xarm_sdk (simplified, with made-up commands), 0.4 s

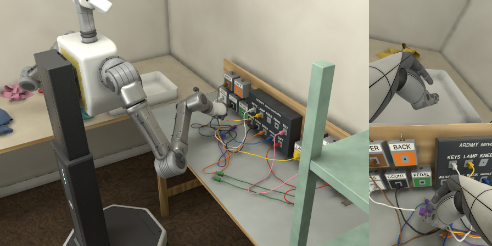R 571 -171 908, 27 50 -82, 88 -48 0, 1, tips 16 37 134, 18 60 136, 7 47 70, -11 45 61. L 381 421 981, 83 -22 -51, -26 -97 0, 13, tips 15 -30 134, 16 -71 135, 7 -47 80, -11 -43 71. Base. Camera -466 -1555 1916, 45 73 -52, 84 -54 -4
right.set_servo_cartesian([571.0, -171.1, 908.1, -180.0, -34.9, 61.6])
right.set_gripper_position(9)
right.move_thumb(16.2, 36.7, 134.5)
right.move_index(17.7, 60.5, 136.0)
right.move_middle(6.9, 47.5, 69.9)
right.move_ring(-10.6, 44.9, 61.4)
left.set_servo_cartesian([380.5, 421.2, 980.9, -179.9, -59.6, -15.0])
left.set_gripper_position(104)
left.move_thumb(15.2, -30.1, 133.9)
left.move_index(16.4, -71.2, 135.3)
left.move_middle(7.0, -46.9, 79.7)
left.move_ring(-11.1, -43.4, 71.4)
base.move(0.0, 0.0, 0.0)

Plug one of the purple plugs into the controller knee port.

right.set_servo_cartesian([550.4, -233.8, 953.6, -179.8, -34.2, 43.4])
right.set_gripper_position(0)
right.move_thumb(21.3, 76.8, 114.5)
right.move_index(25.3, 21.3, 112.9)
right.move_middle(6.9, 48.4, 67.9)
right.move_ring(-10.6, 46.3, 60.5)
left.set_servo_cartesian([380.8, 421.0, 980.8, -179.9, -59.7, -15.0])
left.set_gripper_position(106)
left.move_thumb(15.5, -30.0, 133.9)
left.move_index(16.7, -70.6, 135.1)
left.move_middle(6.2, -47.1, 79.8)
left.move_ring(-11.1, -43.1, 70.8)
